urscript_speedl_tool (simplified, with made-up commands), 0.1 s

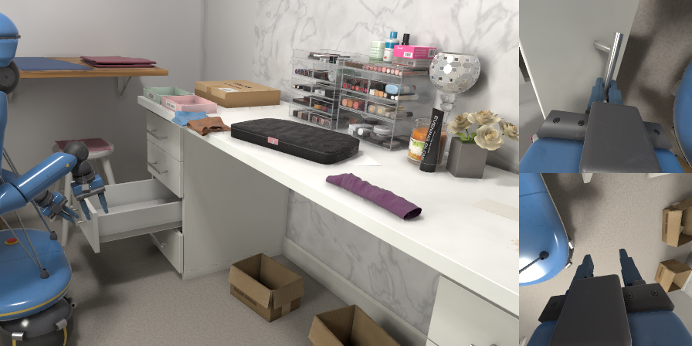R -518 668 1447, 19 97 12, 83 -23 51, 50. L -708 821 1717, 60 70 39, -59 71 -38, 12. Base. Camera 1126, 2 32 95, 100 -6 0

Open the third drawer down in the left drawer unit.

right: speedl(in_tool([0.000, 0.000, 0.000, 0.00, 0.00, 0.00]), a=5)
right: rq_move(121)
left: speedl(in_tool([0.000, 0.000, 0.000, 0.00, 0.00, 0.00]), a=5)
left: rq_move(147)
set_base([0.000, 0.000, 0.00])
